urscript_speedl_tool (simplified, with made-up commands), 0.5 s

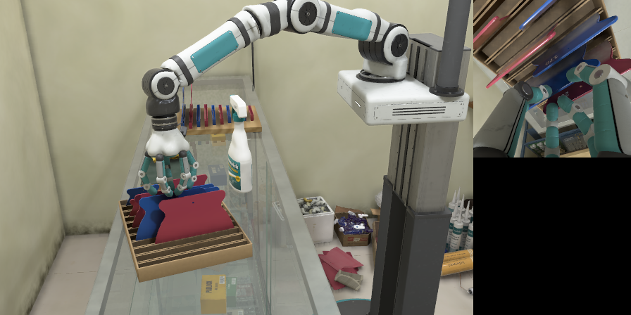R -169 539 1057, 5 99 -14, 33 -15 -93, 16, tips 0 -14 147, 43 -14 147, 10 13 147, -10 14 147, -42 -14 147. Base. Camera 696, -1 40 92, 100 2 0

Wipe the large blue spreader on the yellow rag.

speedl(in_tool([0.001, -0.009, 0.044, 0.00, 0.00, 0.00]), a=5)
rq_move(229)
set_thumb([0.000, 0.000, 0.000])
set_index([0.000, 0.000, 0.000])
set_middle([0.000, 0.000, 0.000])
set_ring([0.000, 0.000, 0.000])
set_little([0.000, 0.000, 0.000])
set_base([0.000, 0.000, 0.000])
